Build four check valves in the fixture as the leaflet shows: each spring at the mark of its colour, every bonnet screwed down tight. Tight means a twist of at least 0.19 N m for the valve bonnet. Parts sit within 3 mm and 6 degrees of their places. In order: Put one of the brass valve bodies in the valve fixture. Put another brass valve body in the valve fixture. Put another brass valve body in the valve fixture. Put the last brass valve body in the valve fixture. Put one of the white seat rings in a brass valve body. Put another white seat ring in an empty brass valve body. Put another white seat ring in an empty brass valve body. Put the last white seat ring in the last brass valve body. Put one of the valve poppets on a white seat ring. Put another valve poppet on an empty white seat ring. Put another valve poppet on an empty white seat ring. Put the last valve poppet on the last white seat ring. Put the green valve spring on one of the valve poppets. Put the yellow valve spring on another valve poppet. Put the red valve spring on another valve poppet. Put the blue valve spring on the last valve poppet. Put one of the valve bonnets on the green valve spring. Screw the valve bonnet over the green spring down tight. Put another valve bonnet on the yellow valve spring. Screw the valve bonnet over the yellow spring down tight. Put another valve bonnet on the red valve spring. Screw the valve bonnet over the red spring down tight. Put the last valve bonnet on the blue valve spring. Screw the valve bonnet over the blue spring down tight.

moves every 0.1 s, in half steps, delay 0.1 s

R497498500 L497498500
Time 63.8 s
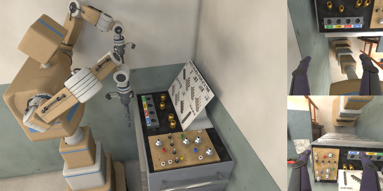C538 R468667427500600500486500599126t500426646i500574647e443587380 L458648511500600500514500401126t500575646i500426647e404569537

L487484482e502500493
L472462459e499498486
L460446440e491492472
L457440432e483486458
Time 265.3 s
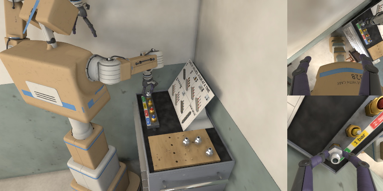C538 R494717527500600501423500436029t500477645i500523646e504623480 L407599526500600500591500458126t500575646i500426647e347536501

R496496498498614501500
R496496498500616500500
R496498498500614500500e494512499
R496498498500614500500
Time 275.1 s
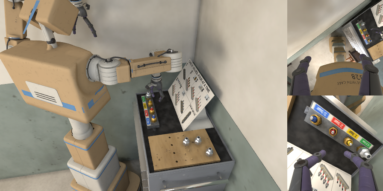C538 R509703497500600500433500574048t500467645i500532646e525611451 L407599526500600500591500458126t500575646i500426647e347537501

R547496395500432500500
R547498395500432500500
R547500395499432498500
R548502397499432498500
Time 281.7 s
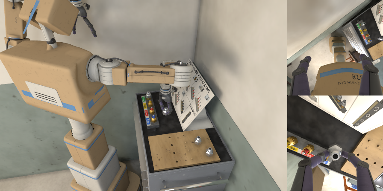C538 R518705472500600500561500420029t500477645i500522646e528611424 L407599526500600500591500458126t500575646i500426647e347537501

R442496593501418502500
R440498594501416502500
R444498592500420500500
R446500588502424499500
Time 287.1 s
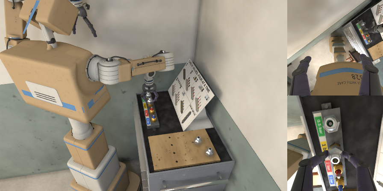C538 R496716508500600500599500488029t500477645i500523646e516619466 L407599527500600500591500458126t500575646i500426647e347537501

R496496498499618498500
R496496498499616498500
R496498498500616500500
R496498498500618500500e499510496
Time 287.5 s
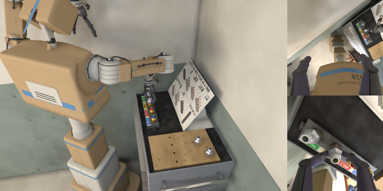C538 R496716508500600500559500419029t500477645i500523646e516622466 L407599527500600500591500458126t500575646i500426647e347536501

R496496498500620500500e498504501
R496496498500618500500
R496496498500618500500e498498507
R496496498500616500500
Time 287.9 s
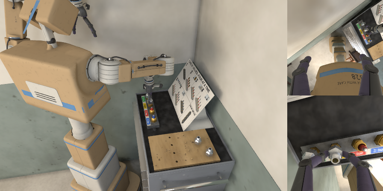C538 R496716508500600500489500401029t500477645i500523646e516624464 L407599526500600500591500458126t500575646i500426647e347537501

R496496498500618500500e498498504
R496496498500616500500
R496498498500616500500e496502505
R496496498500620500500e498496507
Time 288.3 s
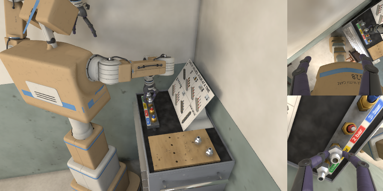C538 R496716508500600500414500450029t500477645i500523646e516624464 L407599526500600500591500458126t500575646i500426647e347536501

R496496498500618500500
R496498498498618501500e498500504
R496498498498620501500
R496496498500620500500e500496503
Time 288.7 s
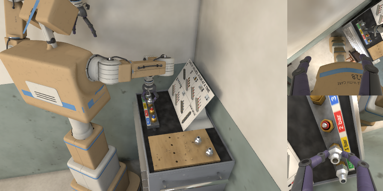C538 R496716508500600500405500531029t500477645i500523646e516624465 L407599526500600500591500458126t500575646i500426647e347536501

R496496498500618500500
R496498498500618500500e498498504
R496496498500618500500e498498504
R496496498500616500500
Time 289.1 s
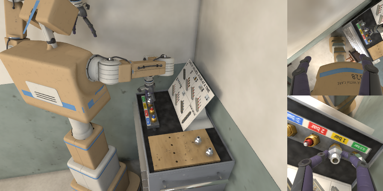C538 R496716508500600500461500592029t500477645i500523646e516624465 L407599526500600500591500458126t500575646i500426647e347536501

R496498498500618500500e498502504
R496496498500620500500
R496496498500610500500t500519493i500471488
R496496498500572500500t500507498i500489497
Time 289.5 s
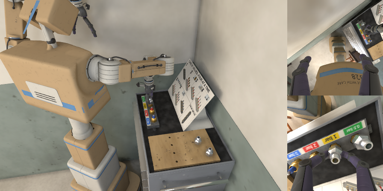C538 R496716508500600500542500591029t500477645i500523646e516624465 L407599526500600500591500458126t500575646i500426647e347537501

R497494500t500499500i500501500e498498504
Rt500497500i500503500e498494507
Rt500495500i500504500
Rt500492500i500507500
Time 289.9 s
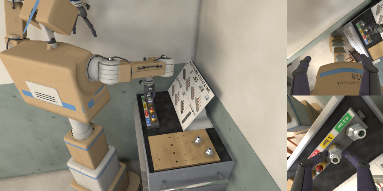C538 R496716508500600500568500573034t500475646i500526647e516625464 L407599526500600500591500458126t500575646i500426647e347536501

hold
Rt500496500i500504500
R498496497500492500500
R496496498500452500500
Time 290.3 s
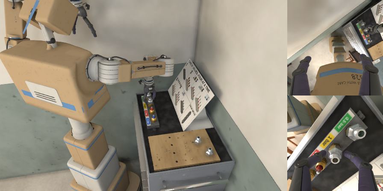C538 R496716508500600500568500573047t500468646i500532647e516625464 L407599526500600500591500458126t500575646i500426647e347536501

R496498498500408500500
R497498500500384500500
R497496500502376499500e500480510
R497496500502376499500
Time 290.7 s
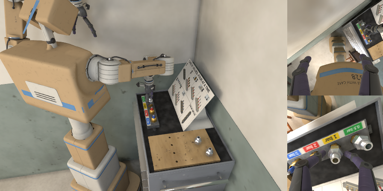C538 R496716508500600500521500598048t500468646i500532647e516623465 L407599526500600500591500458126t500575646i500426647e347536501

R496496498500376500500
R496498498500376500500
R497498500500380500500e495478516
R497496500500378500500
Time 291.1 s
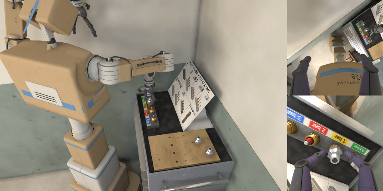C538 R496716508500600500438500578048t500468646i500532647e516619466 L407599526500600500591500458126t500575646i500426647e347537501

R497494500500378500500
R498496497500374500500
R498498497502376499500
R497496500502378499500e494482515
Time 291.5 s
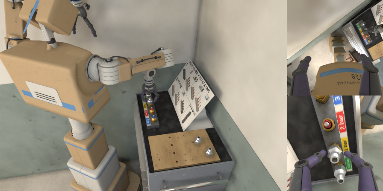C538 R496716508500600500400500502048t500468646i500532647e516615469 L407599527500600500591500458126t500575646i500426647e347537501

R497496500500376500500
R497496500500378500500
R496496498500378500500e494492509
R496496498502376499500e498498501
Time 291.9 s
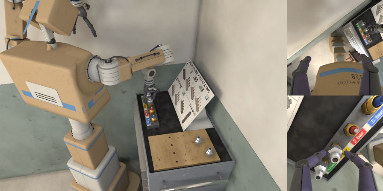C538 R496716508499600500434500425048t500468646i500532647e515611471 L407599527500600500591500458126t500575646i500426647e347537501

R498496497502376499500
R499498498500376500500e498504501
R497498500500378500500
R496496498500378500500e500508500
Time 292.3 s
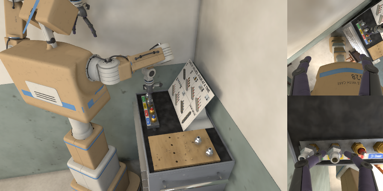C538 R496716508500600500516500401048t500468646i500532647e515611471 L407599526500600500591500458126t500575646i500426647e347536501

R496496498502378499500t500505500i500494500
R498498497502376499500t500511500i500488500e498502504
R497496500500384500500t500511500
R497496500500424500500t500502500i500495499
